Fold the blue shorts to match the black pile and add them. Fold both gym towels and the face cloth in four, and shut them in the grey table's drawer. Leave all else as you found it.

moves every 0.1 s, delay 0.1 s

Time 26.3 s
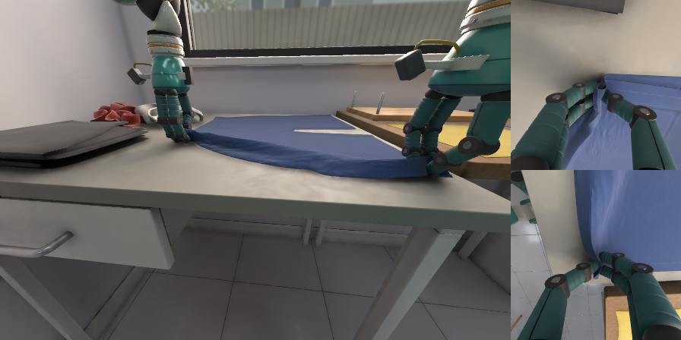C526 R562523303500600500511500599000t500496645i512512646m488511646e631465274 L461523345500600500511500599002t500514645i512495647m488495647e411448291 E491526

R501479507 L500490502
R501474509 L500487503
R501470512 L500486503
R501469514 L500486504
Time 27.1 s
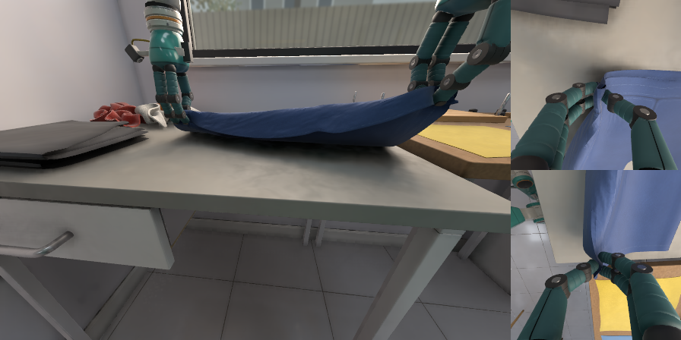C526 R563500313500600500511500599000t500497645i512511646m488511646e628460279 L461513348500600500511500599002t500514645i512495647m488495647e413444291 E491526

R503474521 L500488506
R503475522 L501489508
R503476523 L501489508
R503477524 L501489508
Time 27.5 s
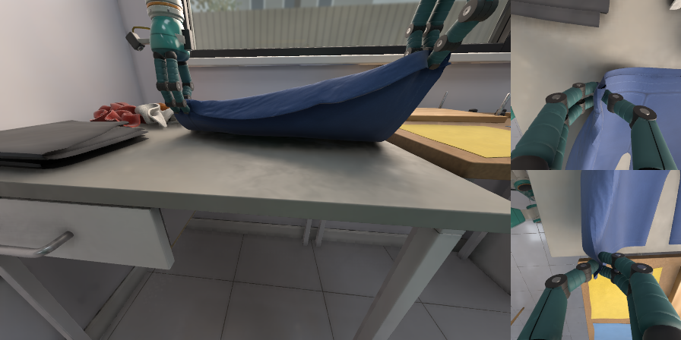C526 R564489322500600500511500599000t500497645i512511646m488511646e623460286 L462507351500600500511500599002t500514645i512495647m488495647e416443292 E491526

R503478525 L501490509
R503480526 L501491510
R503480528 L501491510
R503482528 L501492510
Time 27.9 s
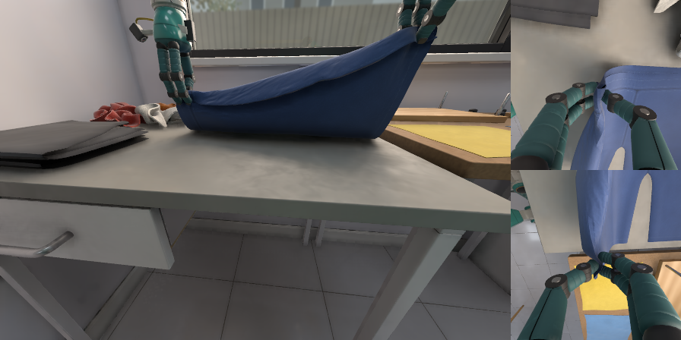C526 R566479334500600500511500599000t500497645i512511646m488511646e618456291 L462503355500600500511500599002t500514645i512495647m488495647e419442293 E491526

R504483527e492460497 L500492510
R503486525e493461495 L501494509
R505485523501501501500e491474500 L500495507
R503489517e492488503 L501495506
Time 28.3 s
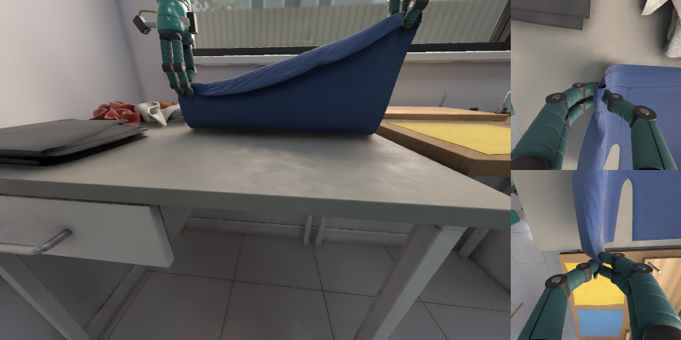C526 R567471345501600500511500599000t500497645i512511646m488511646e613442293 L463499359500600499511500599002t500514645i512495647m488495647e424441295 E491526

R502496511e494496504 L501498505
R501497506e497496501
Re499500501
hold
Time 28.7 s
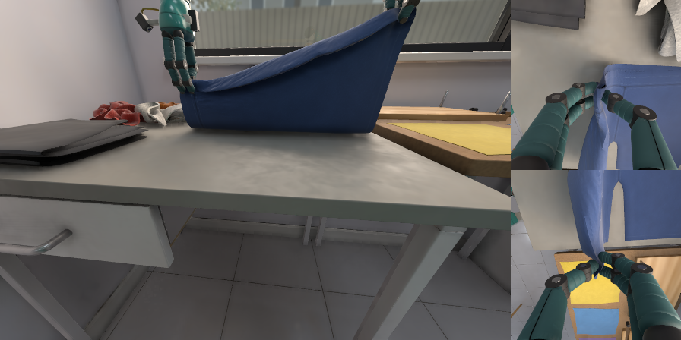C526 R567469349500600500511500599000t500497645i512511646m488511646e610439294 L463498361500600500511500599002t500514645i512495647m488495647e427441295 E491526

hold
hold
hold
L499500500
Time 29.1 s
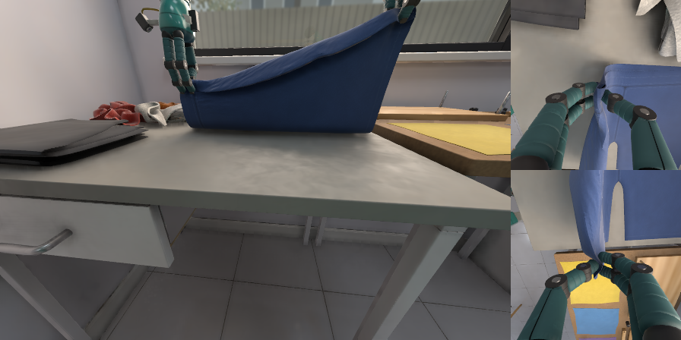C526 R567470349500600500511500599000t500497645i512511646m488511646e610439295 L463498361500600500511500599002t500514645i512495647m488495647e427441295 E491526

hold
hold
hold
hold
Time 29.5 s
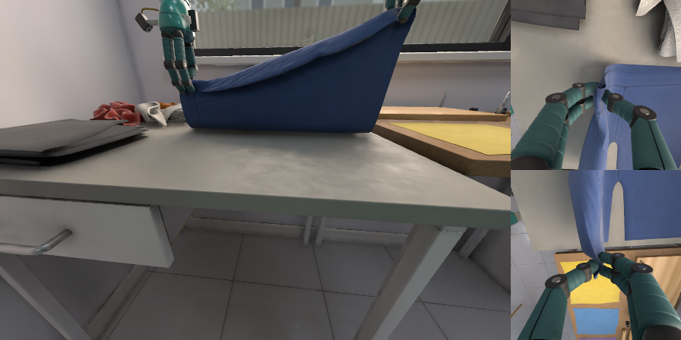C526 R567470349500600500511500599000t500497645i512511646m488511646e610439295 L463498361500600500511500599002t500514645i512495647m488495647e427441295 E491526

hold
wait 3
B503499500
B512497500
B523494500
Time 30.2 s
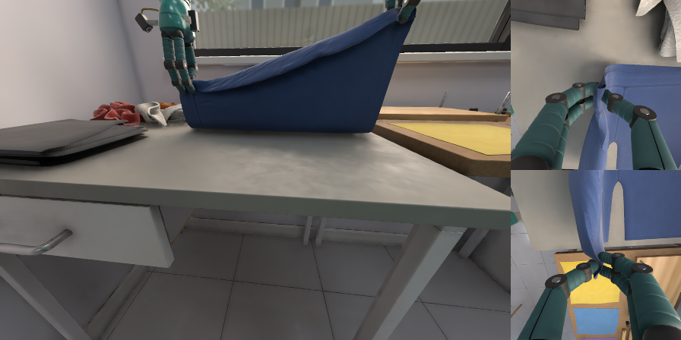C526 R567469349500600500511500599000t500497645i512511646m488511646e610439295 L463498361500600500511500599002t500513645i512495647m488495647e427441296 E491526

B529492500
B523494500
hold
B501500500
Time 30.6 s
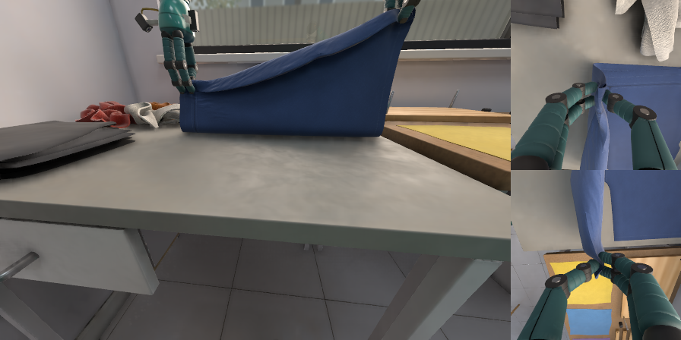C526 R565473353500600499510501599000t500497645i512511646m488511646e609442298 L461502364500600499510501599002t500513645i512495647m488495647e425444296 E491526

B499500500
B501499500
B503499500
B505499500
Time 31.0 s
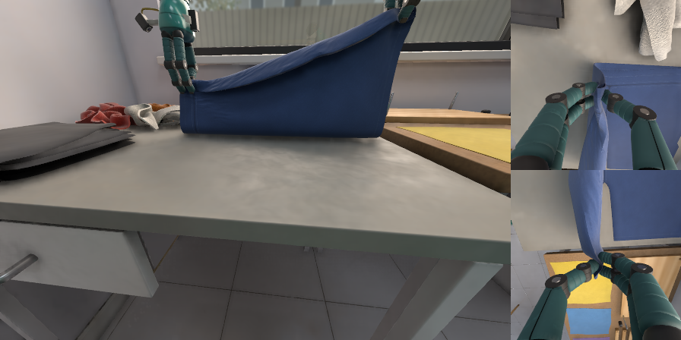C526 R565473352500600500510500599000t500497645i512511646m488511646e609443298 L461501363500600500510500599002t500513645i512495647m488495647e425445297 E491526

B506499500
B506498500
B507498500
B507498500
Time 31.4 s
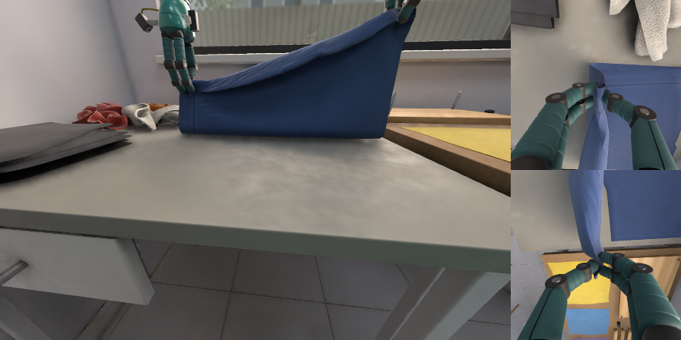C526 R567469349500600500511500599000t500497645i512511646m488511646e610439294 L462498361500600500511500599002t500513645i512495647m488495647e426441295 E491526

B508498499
B509498500
B509498500
B509497500
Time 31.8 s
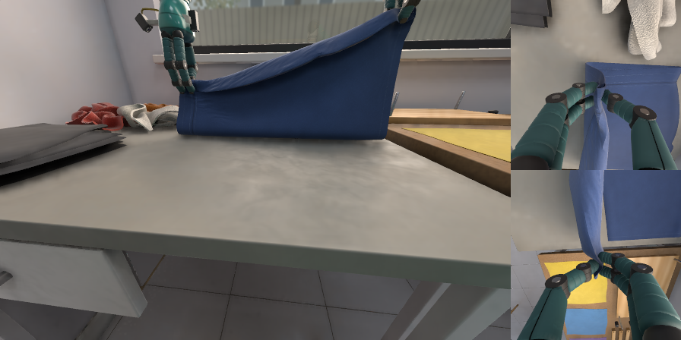C526 R567470351500600500510500599000t500497645i512511646m488511646e610440297 L462499362500600500510500599002t500513645i512495647m488495647e427442296 E491526

B510497500
B510497500
B510497500
B510497500
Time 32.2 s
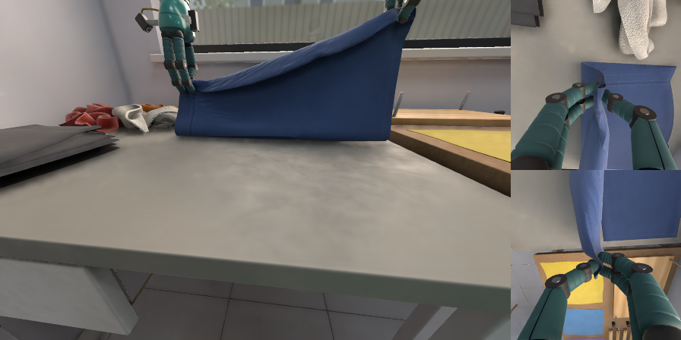C526 R565469350500600500512500599000t500497645i512511646m488511646e607439295 L460498363500600500512500599002t500513645i512495647m488495647e424441298 E491526

B511498500
B511498500
B511497500
B510497500
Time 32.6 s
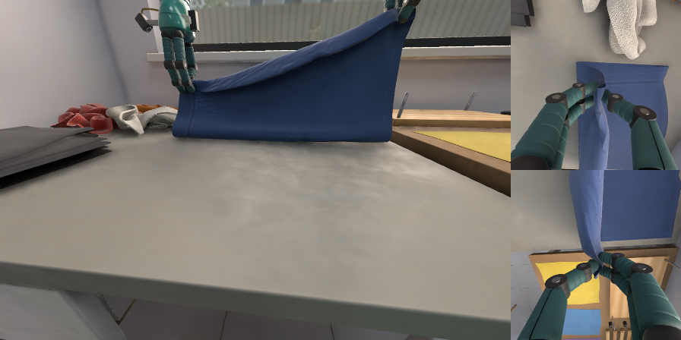C525 R567469351500600500512500599000t500497645i512511646m488511646e609439296 L462498363500600500512500599002t500513645i512495647m488495647e426441298 E491526

B509497499
B509497499
B509498500
B509498500
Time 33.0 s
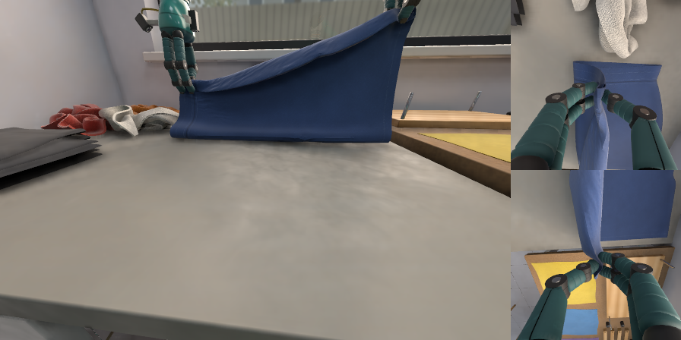C526 R565467346500600500512500599000t500497645i512511646m488511646e608437292 L461496359500600500512500599002t500513645i512495647m488495647e424439293 E491526

B508498500
L500500500 B508498500
B507498500
B506498500
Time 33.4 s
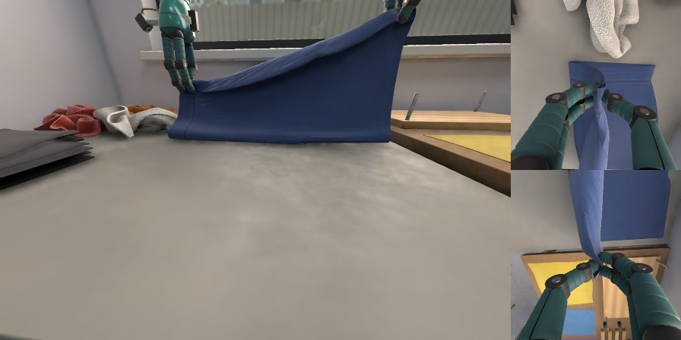C526 R569470351500600500510500599000t500497645i512511646m488511646e612440297 L464499362500600500510500599002t500513645i512495647m488495647e428442296 E491526

B505499500
B504499500
B504499500
hold
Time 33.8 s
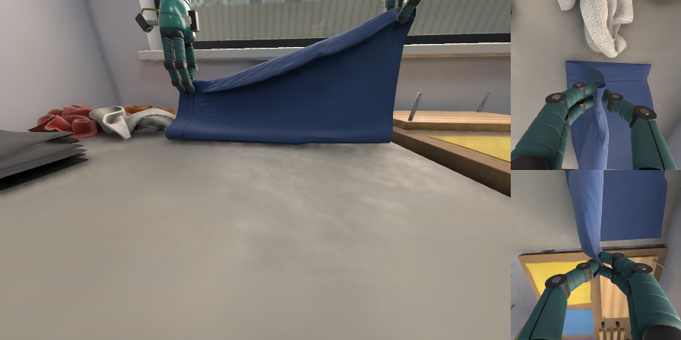C526 R565471346500600500510500599000t500497645i512511646m488511646e608441292 L460499357500600500510500599002t500513645i512495647m488495647e424443291 E491526

B502499500
hold
hold
hold
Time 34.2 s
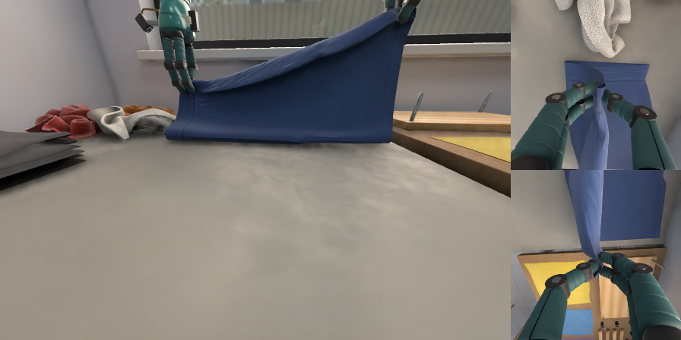C526 R570474351500600500511500599000t500497645i512511646m488511646e613444297 L465503364500600500511500599002t500513645i512495647m488495647e429446298 E491526

hold
hold
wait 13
R500501504 L500500502501500500500
R501503510501500500500e497499502 L500501504502500500500
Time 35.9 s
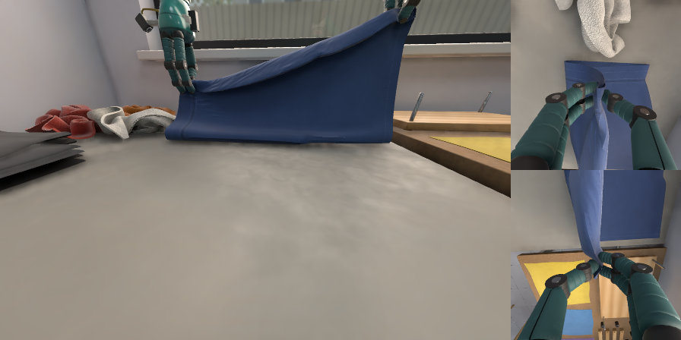C526 R570474351500600500511500599000t500497645i512511646m488511646e612444297 L465503364500600500511500599002t500513645i512495647m488495647e429446298 E491526

R501506516502500500500e496495501 L501502506502500500500
R501507520503500500500 L501502508503500500500
R502509524504500499500 L501503510504500500500
R502512528504500499500 L500504512505500499500
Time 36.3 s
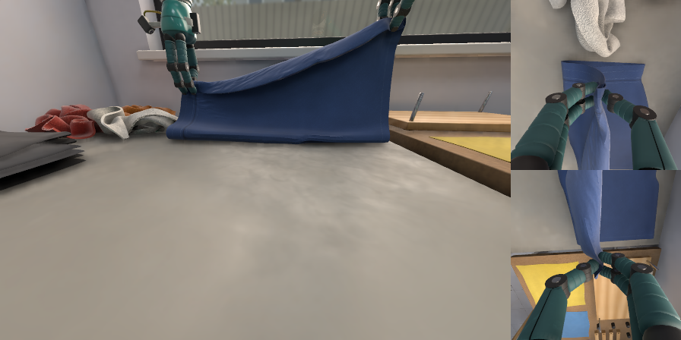C526 R570476358500600502511498599000t500497645i512511646m488511646e610443298 L466503366500600503512497599002t500514645i512495647m488495647e430447299 E491526

R502514530504500500500 L501505513505500499500
R502515529504500500500 L501506512504500500500
R503517528504500499500 L501507511504500500500
R502518527504500499500 L501507511504500499500
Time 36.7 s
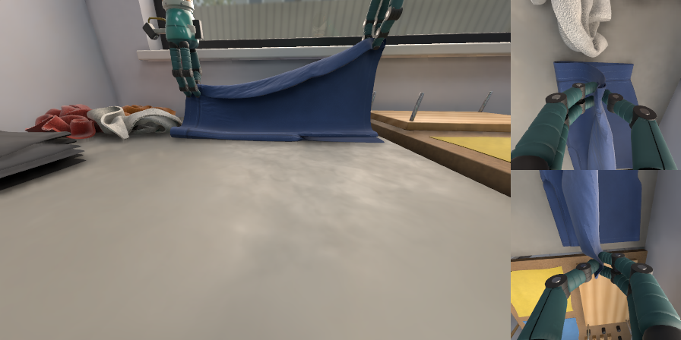C526 R571482370501600508511492599000t500497645i512511646m488511646e606446303 L466505371501600510512490599002t500514645i512495647m488495646e431448299 E491526

R502519526504500500500 L501506512504500499500
R502519525504500500500 L501507512504500500500
R502520525504500499500 L501508511504500500500
R502522524503500499500 L500509510504500500500
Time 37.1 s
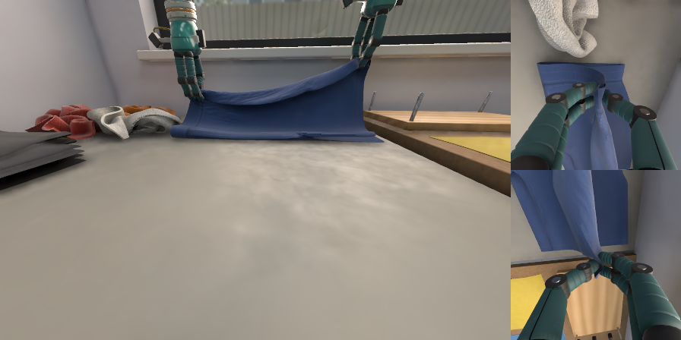C526 R572490382501599513511487599000t500497645i512511646m488511646e600450307 L467508377502599515511485598002t500514645i512495647m488495646e433451300 E491526

R502524523503500500500 L500509510503500499500
R502524522503500500500 L501510510503500499500
R502525520 L501510510503500500500
R501526519502500500500 L500511509503500500500
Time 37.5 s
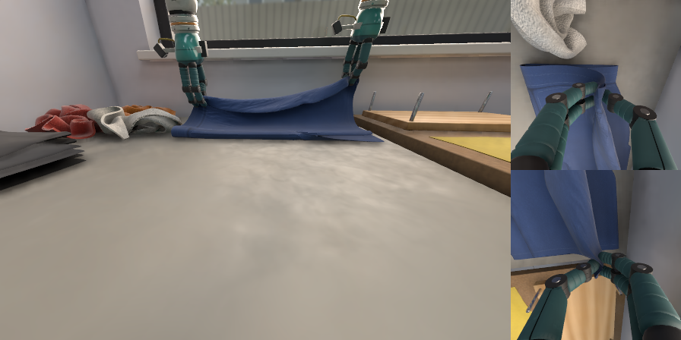C526 R573500392502599517511483598000t500497645i512511646m488511646e594455311 L467512381503598520511480597002t500514645i512495647m488495646e435454301 E491526

R501528517503500500500 L500512509
R502527516 L500512508502500500500
R502525514502500499500 L501511507
R500521511 L500509505
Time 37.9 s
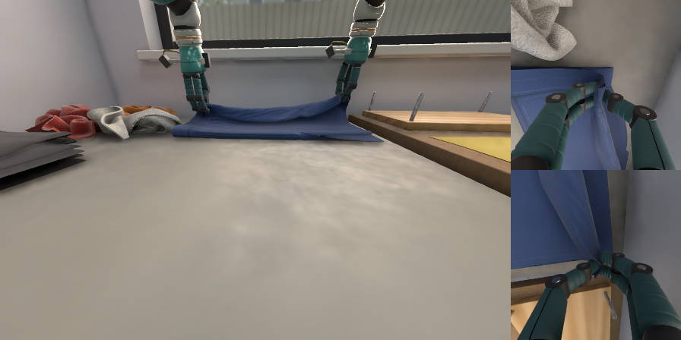C526 R574512399502598519511481598000t500497645i512511646m488511646e588461315 L467517385503597523511477597002t500514645i512495647m488495646e438458302 E491526

R501517508 L500507504501500500500
R501512505 L500505503
R500506503501500500500
hold
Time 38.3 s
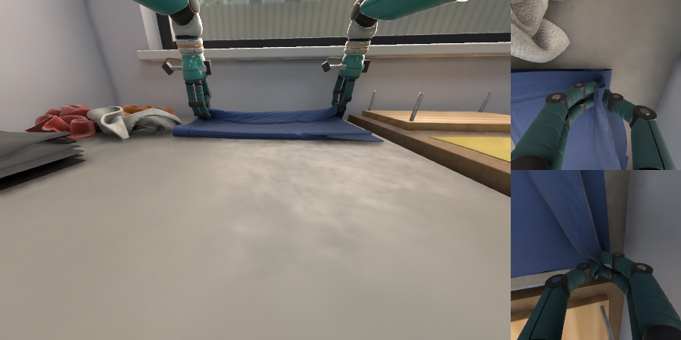C526 R574520403502598520511480597000t500497645i512511646m488511646e582465317 L467521387503597524511476596002t500514645i512495647m488495646e441460302 E491526

hold
hold
hold
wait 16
R500495498 L500498499
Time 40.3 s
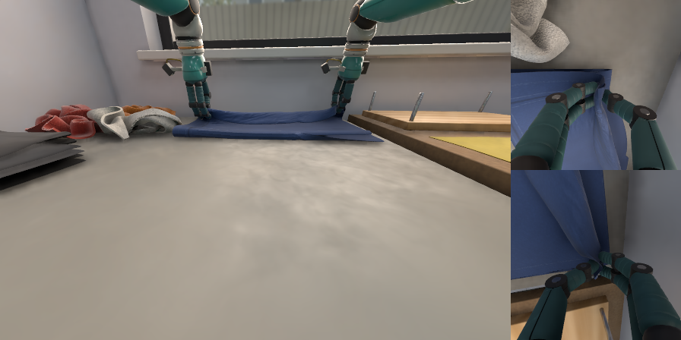C526 R574520403502598521511479597000t500497645i512511646m488511646e582465317 L467521387502597524511476596002t500514645i512495647m488495646e441461302 E491526

R500490496499500500500 L500496498499500500500
R500484493 L499493496
R499479490498500500500 L500491494498500500500
R500474487497501500500 L499488492498499500500
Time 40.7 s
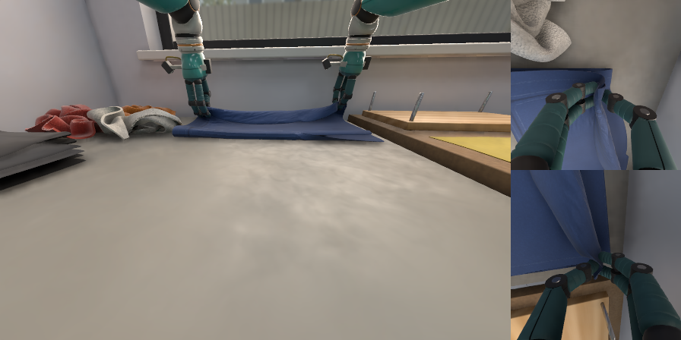C526 R573516401502598520511480597000t500497645i512511646m488511646e585463316 L467519386502597523511477597002t500514645i512495647m488495646e440459302 E491526

R499472484 L499487491498499500500
R498471482498500501500e516482493 L499488490497500500500
R498471481497500501500 L500488489497500500500
R498472480497500501500 L499487489498500500500
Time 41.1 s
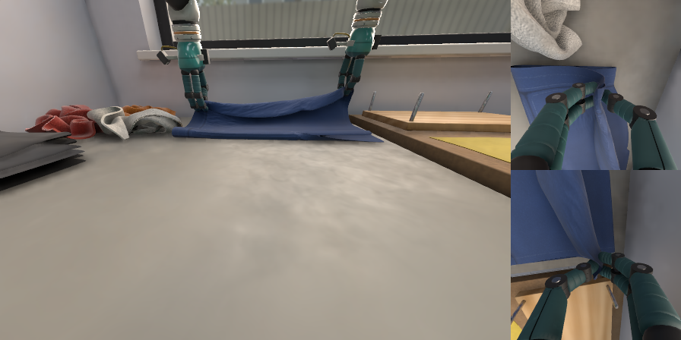C526 R573505395502599517511483598000t500497645i512511646m488511646e591457313 L467514382502598520511480597002t500514645i512495647m488495646e437455301 E491526

R498476478496500500500 L498491488497500500500
R498473477497500500500 L499488489497500500500
R498475476497500500500 L499489488497500500500
R498479474497500501500 L498490487497500500500
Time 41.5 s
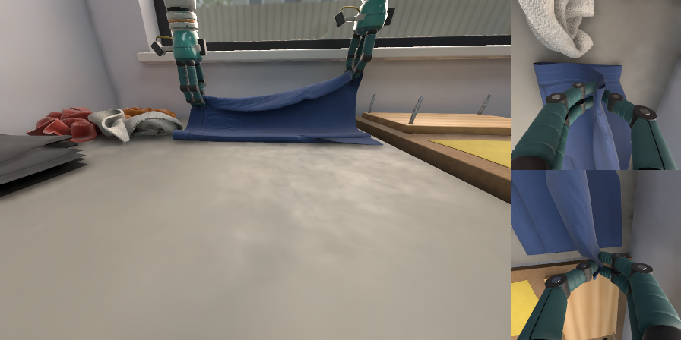C526 R571491384502599513511487599000t500497645i512511646m488511646e596450308 L465508375502599516510484598002t500514645i512495647m488495646e432449298 E491526

R496481472497500501500 L499490487497500500500
R496482471497500500500 L499491487
R496484470497500500500e514491488 L499492487498500500500
R497486469497500501500e515491487 L498493487497500500500
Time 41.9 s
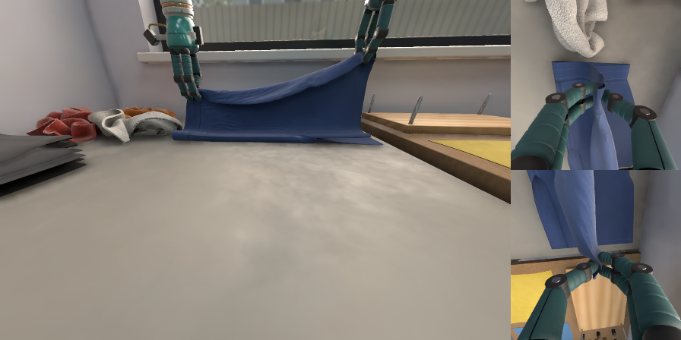C526 R570483372501600509511491599000t500497645i512511646m488511646e602447303 L465504369502599512510487599002t500514645i512495647m488495646e427446296 E491526

R497486469497500501500e514492487 L499493487497500501500
R496484469497500501500 L499490488498500501500
R496488468497500500500 L499495487497500500500
R496488468497500500500 L498494488
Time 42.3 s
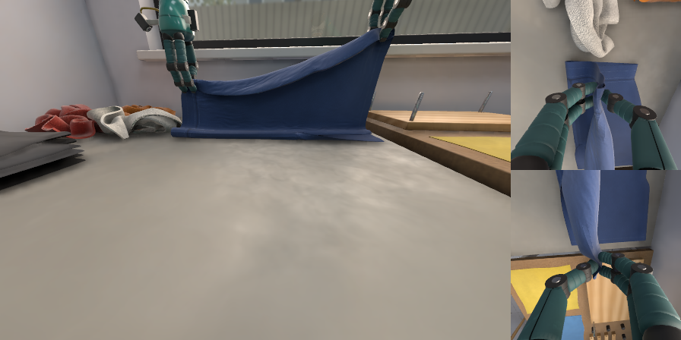C526 R569478360501600505511495599000t500497645i512511646m488511646e610444299 L465502366501600509511491599002t500514645i512495647m488495646e425445297 E491526

R497489468 L498494487498500500500
R497489468497500501500 L499494487497500501500
R497490470 L499495488
R498495483 L499497493498500500500
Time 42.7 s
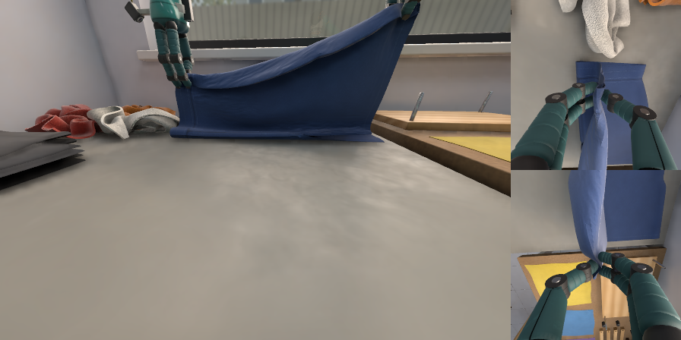C526 R568473346501600502511498599000t500497645i512511646m488511646e615443294 L464499360501600505511495599002t500514645i512495647m488495646e421443295 E491526

R499501497499500500500 L499500498
R501508513 L501504504500500500500
R503513526 L501506508501500500500
R504516531 L501507510501500500500
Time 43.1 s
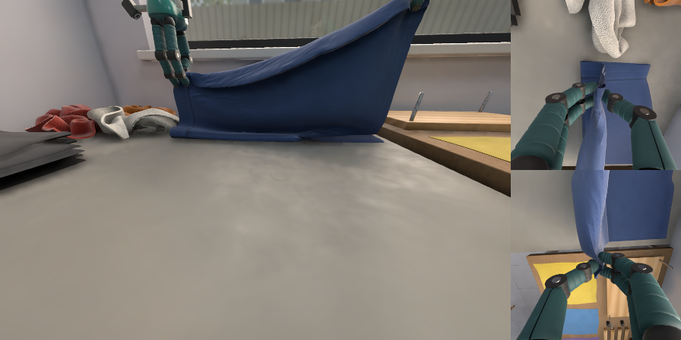C526 R567473344500600501511499599000t500497645i512511646m488511646e616443293 L464499359501600504511496599002t500514645i512495647m488495646e421443295 E491526

R504516531501500500500 L501508511501500500500
R503516530 L501508511502500500500
R503517530 L501507511
R503517530501500500500e487504511 L501507510501500500500
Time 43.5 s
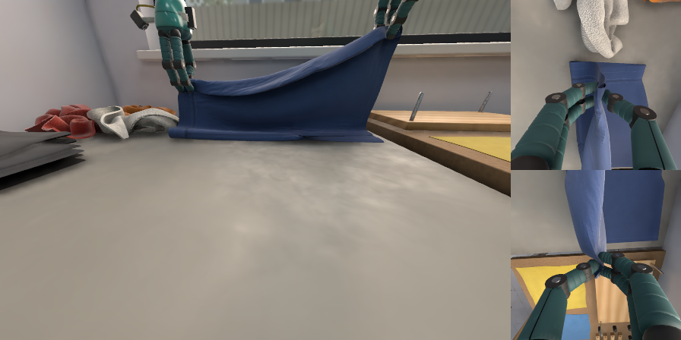C526 R569480357500600501511499599000t500497645i512511646m488511646e611446299 L465503364501600506511494599002t500514645i512495647m488495646e424445297 E491526

R504518530 L501508510501500500500
R504518529502500500500 L501508510502500500500
R503519528 L501509510
R503520526502500499500 L501509511
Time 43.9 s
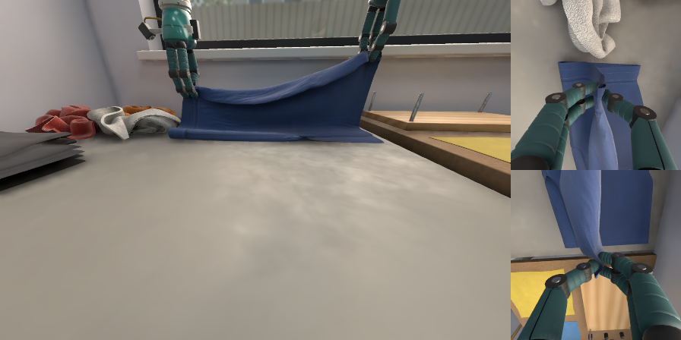C526 R570488370500600502511498599000t500497645i512511646m488511646e604449305 L465506368501600508511492599002t500514645i512495647m488495646e427448298 E491526

R503522525 L501510511501500500500
R503525524 L501511511
R502526523502500500500 L501512510501500500500
R502527521 L501513510
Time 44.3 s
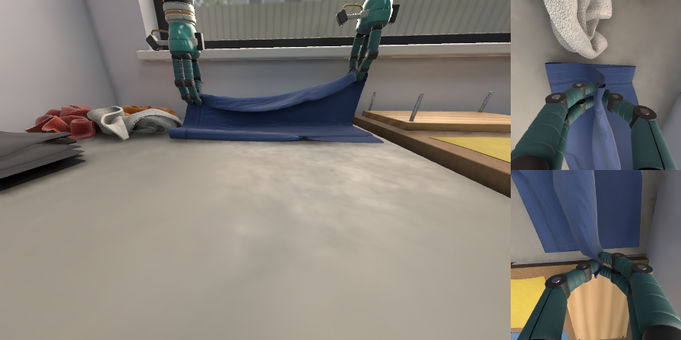C526 R572498381501600503511497599000t500497645i512511646m488511646e597453310 L466510373501600509511491599002t500514645i512495647m488495646e432452300 E491526

R503527519 L500513510501500500500
R502528518501500500500 L501514509
R502529517502500500500 L501514509
R502527514 L501513508
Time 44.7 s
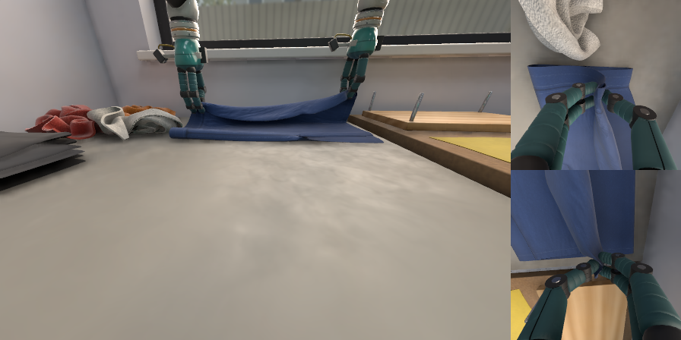C526 R572510389500600505511495599000t500497645i512511646m488511646e589459314 L466516377501600510511490599002t500514645i512495647m488495646e438457302 E491526

R502522512 L501511507501500499500
R501517508501500499500 L501508505
R500511506 L500506503
R500506503
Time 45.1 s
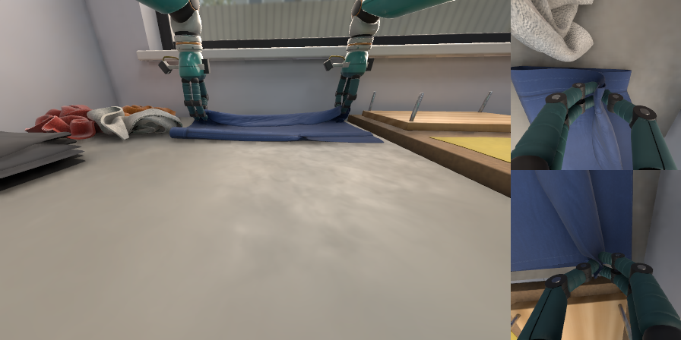C526 R573520394501600506511494599000t500497645i512511646m488511646e582464317 L466521380502599511511489599002t500514645i512495647m488495646e443461302 E491526

hold
hold
hold
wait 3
Rt500524484i500480490m500481490 Lt500474486i500520489m500519489
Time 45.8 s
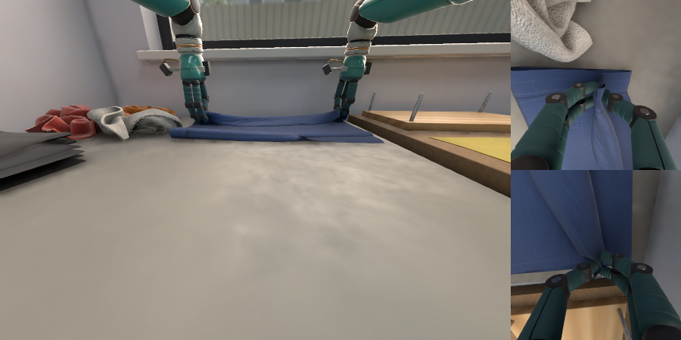C526 R573521395501600507511493599000t500497645i512511646m488511646e581465317 L466522380502599511511489599002t500514645i512495647m488495646e443462302 E491526

Rt500503495i500497496m500497496 Lt500492495i500501496m500500497
Rt500479501i500514500m500514500 Lt500512500i500481500m500480500
Rt500473501i500519501m500520501 Lt500518501i500476500m500476500
Rt500469502i500522502m500522502 Lt500522502i500474500m500474500
Rt500484501i500512501m500512501 Lt500513501i500485500m500485500
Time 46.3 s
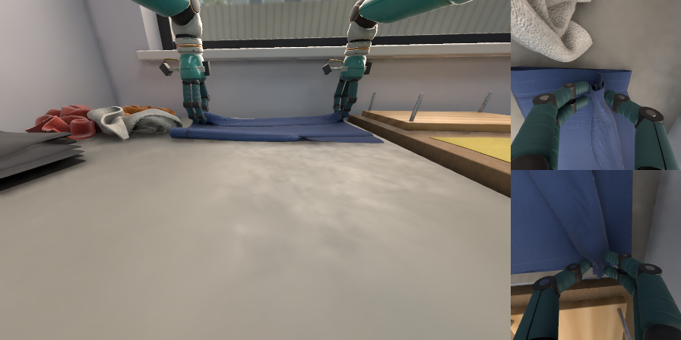C526 R573521395501600507511493599028t500478645i512523646m488523646e581465317 L466522380502599511511489599029t500525645i512478647m488478646e443462302 E491526

Rt500495500i500504500m500504500 Lt500504500i500494500m500494500
Li500500501
Li500501500m500501500
Li500501500
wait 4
R500500502502500500500 L500500503501500500500
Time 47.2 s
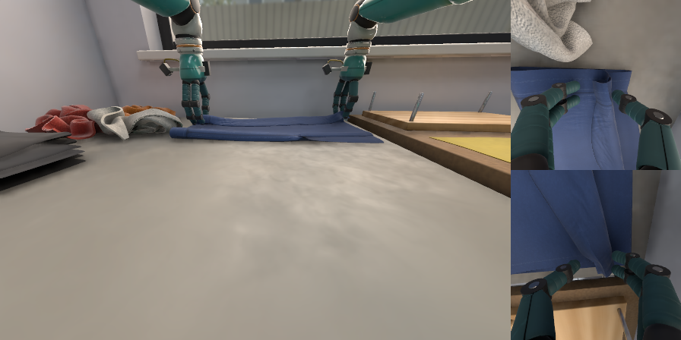C526 R573521395501600507511493599046t500468646i512531647m488531647e581465317 L466522380502599511511489599046t500532645i512469647m488469646e443462302 E491526

R501500506504500500500 L501500506503500500500
R502499511506500500500 L501499510505500500500
R502497516509500499500 L501498515507500500500
R501491515509500499500 L502492514508500500500
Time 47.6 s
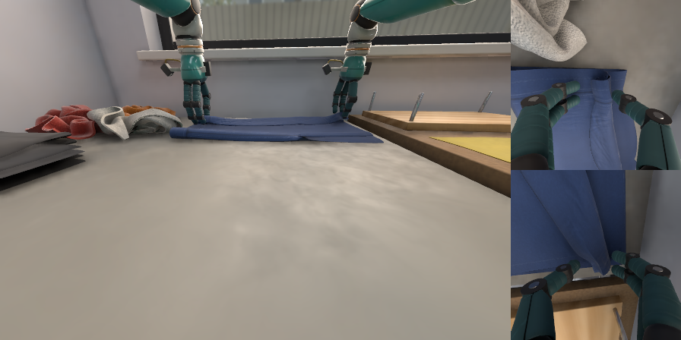C526 R573521398501599512511488599046t500468646i512531647m488531647e582465317 L467522383502599515511485598046t500532645i512469647m488469646e444462302 E491526

R501483511507500499500 L503484510507500500500
R499476506505500500500e504484498 L502477505505500499500
R497473501e501484500 L502474501503500499500
R497472498e500487499 L503473498501501500500
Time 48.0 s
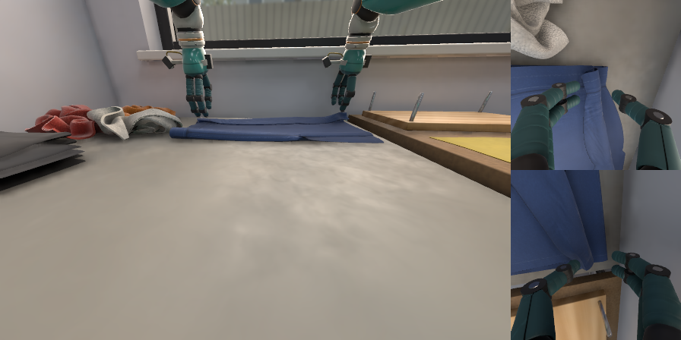C526 R573515403502597522511477597046t500468646i512531647m488531647e584462316 L468516387502597524511476596046t500532645i512469647m488469646e443458302 E491526

R495473496e499487500 L504474496
R495472494499499500500 L505475493500501500500
R494475490498497499500 L505476490499502501500
R492476486498496499500 L505477487498504501500
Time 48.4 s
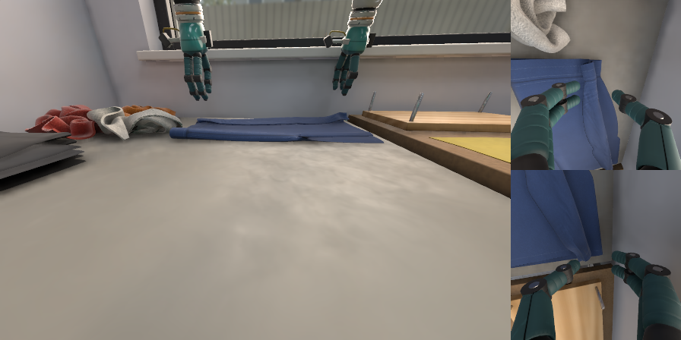C526 R572503402502597522511477597046t500468646i512531647m488531647e584456315 L469504386503597525512475596046t500532645i512469647m488469646e441452301 E491526

R492478484497495500500 L506479485498505501500
R491479482497494500500 L506481484497505501500
R490481481497494499500 L506482483497506502500
R491484482497495499500 L506485483497506502500
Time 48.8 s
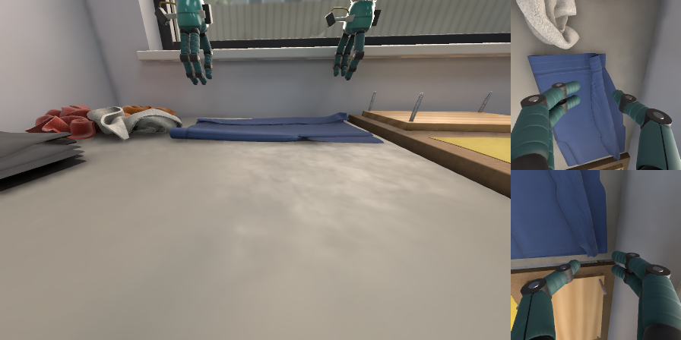C526 R568493395502598519503481598046t500468646i512531647m488531647e588451313 L472495379502597522518478596046t500532645i512469647m488469646e438445299 E491526

R492487483497495499500 L505487485497505501500
R494491486497496500500 L504491488497504501500
R496493490498497500500 L503493491498503501500
R497496494499498500500 L502496494499502500500
